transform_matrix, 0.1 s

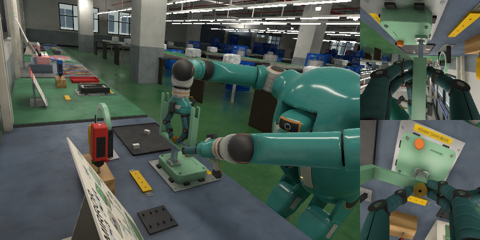R 563 -105 152, 1 0 -100, -52 85 -1, 26, tips 0 -22 146, 12 21 147, -12 21 147. L 546 -2 149, 13 -90 -42, 99 14 2, 20, tips 0 19 145, 12 -19 147, -12 -18 146. Base. Camera 863 650 483, -36 -88 -31, -93 35 9
right matrix: -0.851 -0.525 0.014 0.563 -0.525 0.851 -0.004 -0.105 -0.010 -0.011 -1.000 0.152; gripper: 0.026; thumb: 0.000 -0.022 0.146; index: 0.012 0.021 0.147; middle: -0.012 0.021 0.147
left matrix: -0.044 0.990 0.134 0.546 0.420 0.140 -0.897 -0.002 -0.906 0.017 -0.422 0.149; gripper: 0.020; thumb: 0.000 0.019 0.145; index: 0.012 -0.019 0.147; middle: -0.012 -0.018 0.146
base: 0.000 0.000 0.000

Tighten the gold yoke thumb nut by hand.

right matrix: -0.493 -0.870 0.011 0.563 -0.870 0.492 -0.006 -0.105 0.000 -0.013 -1.000 0.151; thumb: 0.000 -0.021 0.145; index: 0.012 0.020 0.147; middle: -0.012 0.020 0.147
left matrix: -0.045 0.990 0.134 0.546 0.420 0.140 -0.897 -0.001 -0.906 0.016 -0.422 0.149; gripper: 0.005; thumb: 0.000 0.013 0.143; index: 0.012 -0.016 0.146; middle: -0.012 -0.014 0.146
